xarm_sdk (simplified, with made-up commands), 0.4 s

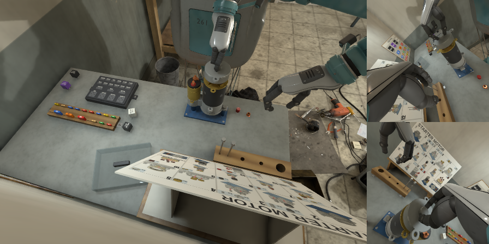R 388 59 274, 1 0 -100, 100 -8 1, 10, tips 15 29 124, 15 63 125, 6 45 63. L 496 249 262, 0 0 -100, -24 97 0, 36, tips 15 -21 124, 24 -72 125, 6 -72 125. Base. Camera 847 83 668, -49 -16 -85, -26 97 -4
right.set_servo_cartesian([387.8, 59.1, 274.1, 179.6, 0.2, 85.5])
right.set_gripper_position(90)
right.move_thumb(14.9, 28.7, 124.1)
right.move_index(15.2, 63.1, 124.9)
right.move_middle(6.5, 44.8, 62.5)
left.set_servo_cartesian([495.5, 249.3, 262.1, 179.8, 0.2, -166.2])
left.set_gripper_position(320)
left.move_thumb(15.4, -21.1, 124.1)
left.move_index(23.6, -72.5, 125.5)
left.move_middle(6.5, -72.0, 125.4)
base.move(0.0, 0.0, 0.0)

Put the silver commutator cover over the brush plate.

right.set_servo_cartesian([387.8, 58.4, 267.7, 179.6, 0.0, 85.7])
right.set_gripper_position(0)
right.move_thumb(17.3, 52.5, 116.1)
right.move_index(19.0, 42.6, 116.8)
left.set_servo_cartesian([495.5, 249.3, 262.3, 179.8, 0.2, -166.2])
left.set_gripper_position(322)
left.move_thumb(15.6, -20.8, 124.1)
left.move_index(23.4, -72.4, 125.5)
left.move_middle(6.5, -72.2, 125.4)
base.move(0.1, 0.0, 0.0)
